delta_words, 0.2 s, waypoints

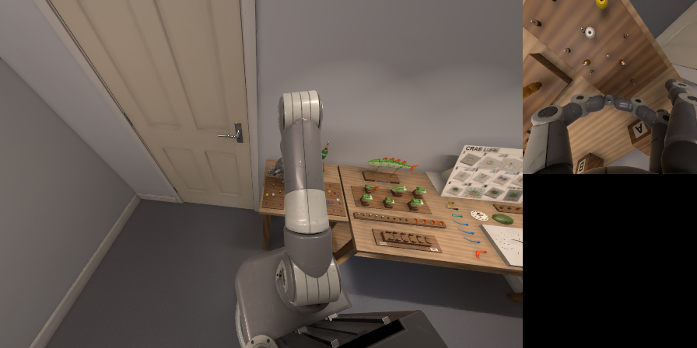R 133 830 637, -2 100 3, -58 -4 82, 14, tips 0 -21 158, 30 100 174, 0 17 160, -30 101 173. Camera 871, 0 77 64, 100 0 0

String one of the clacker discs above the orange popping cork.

R up 2 tipaway 0 close 14t500504498i500501500m500494497r500500500
